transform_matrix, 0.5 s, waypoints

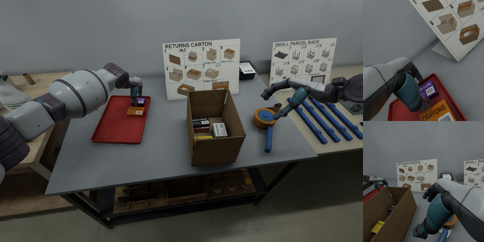R 627 -420 282, 5 64 -77, 100 -7 1, 91, tips 21 2 154, 30 114 155, 6 113 154. L 939 127 106, 1 0 -100, -97 24 0, 34, tips 21 -20 153, 21 -96 154, 8 -54 93. Base. Head -8 49. Camera 175 -10 755, 66 -9 -75, -13 -99 0
right matrix: 0.043 0.998 0.051 0.627 0.767 -0.066 0.638 -0.420 0.640 0.012 -0.768 0.282; gripper: 0.091; thumb: 0.021 0.002 0.154; index: 0.030 0.114 0.155; middle: 0.006 0.113 0.154
left matrix: -0.242 -0.970 0.005 0.939 -0.970 0.242 0.001 0.127 -0.002 -0.005 -1.000 0.106; gripper: 0.034; thumb: 0.021 -0.020 0.153; index: 0.021 -0.096 0.154; middle: 0.008 -0.054 0.093
base: 0.000 0.000 0.000
head: -0.131 0.847

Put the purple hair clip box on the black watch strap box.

right gripper: 0.090; middle: 0.006 0.113 0.155
left matrix: -0.241 -0.970 0.024 0.938 -0.967 0.243 0.077 0.128 -0.081 -0.005 -0.997 0.101; gripper: 0.028; thumb: 0.021 -0.025 0.153; index: 0.021 -0.091 0.154; middle: 0.008 -0.054 0.092
